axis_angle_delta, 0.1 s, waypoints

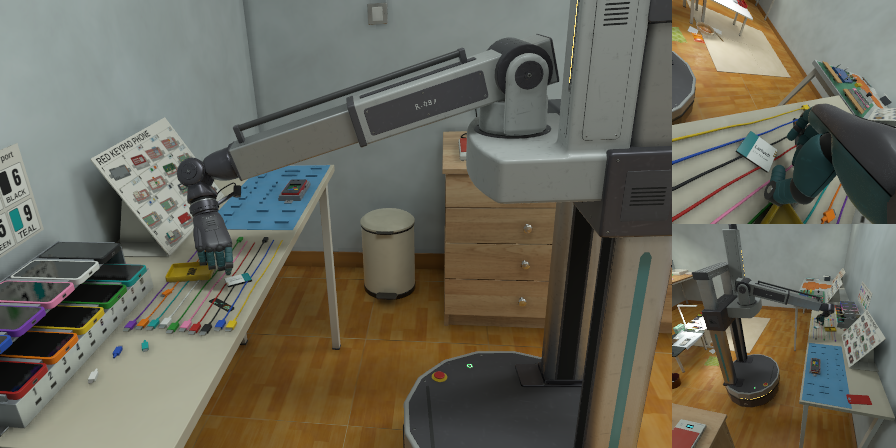R 696 154 813, 1 -1 -100, -46 89 -1, 21, tips 16 20 105, 16 76 105, 6 36 87, -8 32 79, -18 32 71. Base. Camera 306 1245 1405, 11 -91 -40, -99 -9 -7

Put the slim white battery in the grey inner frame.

position: -1.5 -0.6 -1.5; gripper: 2.0; thumb: 0.0 0.0 0.0; index: 0.0 0.0 0.0; middle: 0.0 0.0 0.0; ring: 0.0 0.0 -0.1; little: 0.0 0.0 0.0
base: 0.0 0.0 0.0
